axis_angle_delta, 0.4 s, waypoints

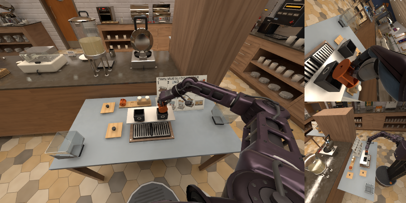R 508 -185 268, 23 3 -97, 21 97 8, 0, tips 11 34 104, 19 44 105, 5 45 105, -9 36 47, -18 36 43. Base. Head -14 46. Camera 129 -23 713, 68 -17 -72, -25 -97 0

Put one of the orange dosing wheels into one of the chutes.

position: 0.0 0.0 -0.9; rotation: -0.01 0.92 -0.39 1.9; thumb: 0.2 1.3 -0.5; index: -0.1 -0.8 -0.3; middle: 0.0 -0.6 -0.3; ring: 0.0 0.0 0.0; little: 0.0 0.0 0.0
base: 0.0 0.0 0.0
head: 0.1 0.0
